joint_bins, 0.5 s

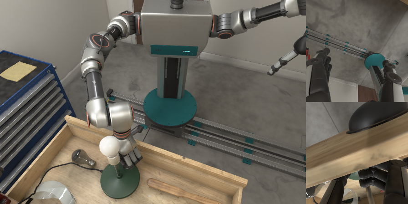R joints 103 12 -123 40 -64 71 147, 774 -168 44, 21 -3 -98, 55 83 10, 0, tips 0 2 144, 23 11 108, 0 11 108, -23 11 108. L joints 148 50 -133 73 -59 105 -76, 523 418 313, 0 0 -100, 0 -100 0, 126, tips 0 76 145, 23 -74 147, 0 -74 147, -23 -74 147. Torso joints 444. Base. Camera 1129 -12 785, -67 -7 -74, -9 100 -2

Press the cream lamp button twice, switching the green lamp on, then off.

138 130 130 131 129 137 129 0 128 127 128 128 128 128 128 128 128 128 128 128 129 128 128 129 128 128 128 255 128 128 128 128 128 128 128 128 128 128 128 128 128 128 128 128
